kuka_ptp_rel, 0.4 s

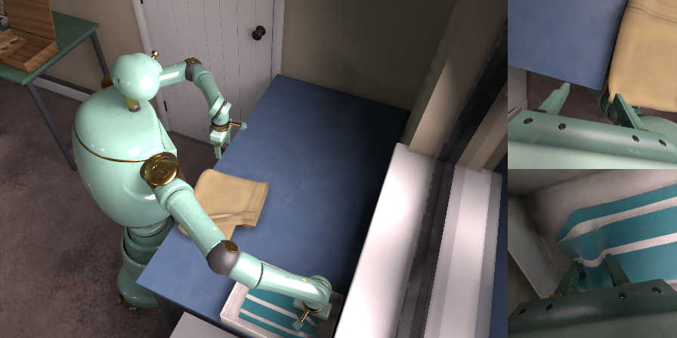R joints 109 87 -133 59 -91 74 -91, 316 -717 30, 0 1 -100, -59 81 1, 48. L joints 92 11 -86 110 123 -116 88, 367 -19 150, 0 -1 -100, -76 -65 0, 81. Torso joints 297. Base. Camera -61 -1022 1338, 31 55 -77, 87 -49 0

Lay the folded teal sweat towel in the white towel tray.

R: PTP_REL {A1 -1.25, A2 -1.49, A3 -0.37, A4 -2.08, A5 2.14, A6 -0.75, A7 -0.93}
R: GRIP(58.1)
